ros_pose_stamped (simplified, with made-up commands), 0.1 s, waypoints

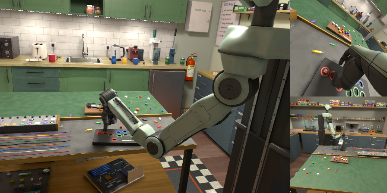R 381 -600 38, 1 2 -100, -32 -95 -3, 17, tips 24 30 134, 24 78 131, 8 53 90, -13 49 80. Base. Camera 579 552 630, -32 -89 -31, -95 31 7
pose: {position: {x: 0.3806, y: -0.6002, z: 0.0378}, orientation: {x: -0.987, y: 0.162, z: -0.005, w: 0.012}}
gripper: {position: 0.0168}
thumb: {thumb_x: 0.0236, thumb_y: 0.0296, thumb_z: 0.1340}
index: {index_x: 0.0236, index_y: 0.0782, index_z: 0.1306}
middle: {middle_x: 0.0082, middle_y: 0.0527, middle_z: 0.0897}
ring: {ring_x: -0.0133, ring_y: 0.0486, ring_z: 0.0796}
base: {forward: 0.0000, left: 0.0000, turn_left: 0.000}

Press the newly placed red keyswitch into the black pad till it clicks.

pose: {position: {x: 0.3816, y: -0.5978, z: 0.0577}, orientation: {x: -0.987, y: 0.162, z: -0.003, w: 0.008}}
gripper: {position: 0.0152}
thumb: {thumb_x: 0.0226, thumb_y: 0.0326, thumb_z: 0.1310}
index: {index_x: 0.0236, index_y: 0.0790, index_z: 0.1306}
middle: {middle_x: 0.0083, middle_y: 0.0527, middle_z: 0.0890}
ring: {ring_x: -0.0133, ring_y: 0.0488, ring_z: 0.0790}
base: {forward: 0.0000, left: 0.0000, turn_left: 0.001}
